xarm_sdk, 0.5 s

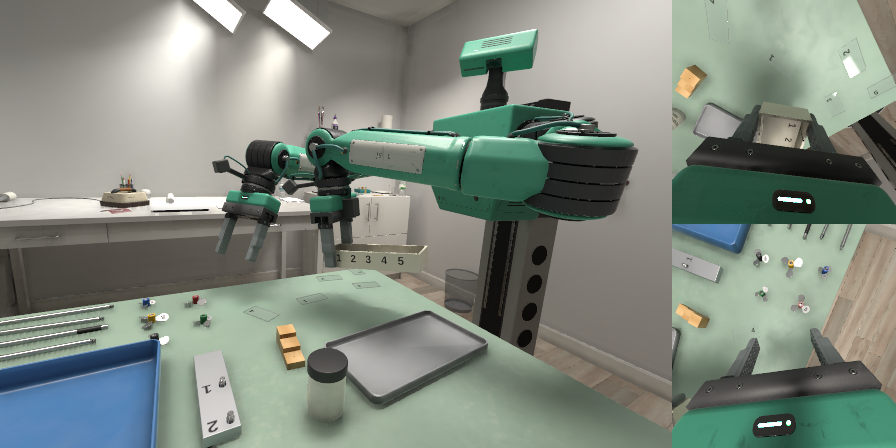R 790 153 915, 32 29 -90, 66 -75 -1, 76. L 597 224 918, -11 10 -99, -71 -70 1, 64. Camera 788 765 1091, -31 -93 -19, -95 31 5
right.set_servo_cartesian([790.1, 153.2, 915.2, -179.5, -25.9, 41.1])
right.set_gripper_position(587)
left.set_servo_cartesian([597.2, 223.6, 917.5, 179.5, 8.2, -45.6])
left.set_gripper_position(493)

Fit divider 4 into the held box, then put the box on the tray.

right.set_servo_cartesian([766.7, 192.9, 890.9, -179.5, -25.9, 41.1])
left.set_servo_cartesian([587.5, 282.3, 927.9, 179.5, 15.6, -13.7])
left.set_gripper_position(415)
